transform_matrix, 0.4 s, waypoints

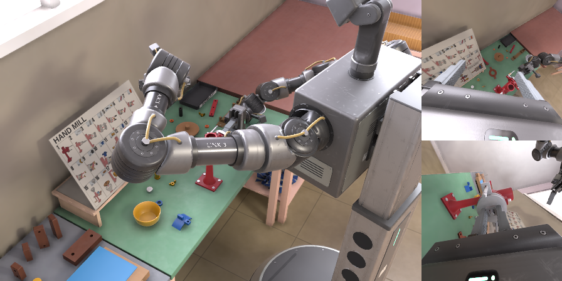R 457 62 828, -21 98 0, 0 0 100, 21. L 511 272 1116, 60 -45 -66, -60 -80 0, 110. Base. Camera -385 1024 1908, 52 -55 -65, -73 -69 0
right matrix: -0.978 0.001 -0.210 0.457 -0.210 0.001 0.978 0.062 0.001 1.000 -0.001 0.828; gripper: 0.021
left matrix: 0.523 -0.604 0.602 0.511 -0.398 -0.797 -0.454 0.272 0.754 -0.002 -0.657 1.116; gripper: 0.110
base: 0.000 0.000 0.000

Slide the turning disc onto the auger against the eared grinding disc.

right matrix: -0.978 0.001 -0.209 0.455 -0.209 0.000 0.978 0.071 0.001 1.000 0.001 0.829; gripper: 0.009
